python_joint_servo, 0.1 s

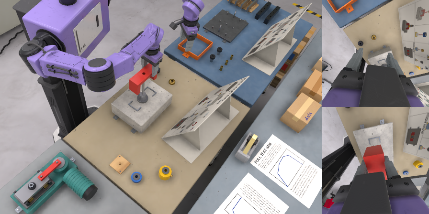R joints 107 11 76 102 -48 -92 40, 390 51 246, -1 -1 -100, 96 -27 -1, 50. L joints 132 53 47 108 84 91 -124, 485 260 282, 0 0 -100, 64 -77 0, 70. Torso joints 833. Base. Camera 716 -770 1237, -16 54 -82, 91 40 8
right.servo_j([1.865, 0.190, 1.330, 1.786, -0.836, -1.605, 0.705])
right.gripper.move(0.050)
left.servo_j([2.298, 0.923, 0.821, 1.885, 1.462, 1.586, -2.157])
left.gripper.move(0.070)
torso.move(0.833)
base.move(0.000, 0.000, 0.000)

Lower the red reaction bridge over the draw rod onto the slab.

right.servo_j([1.856, 0.182, 1.319, 1.782, -0.847, -1.599, 0.706])
right.gripper.move(0.040)
left.servo_j([2.296, 0.925, 0.820, 1.888, 1.460, 1.582, -2.153])
torso.move(0.835)
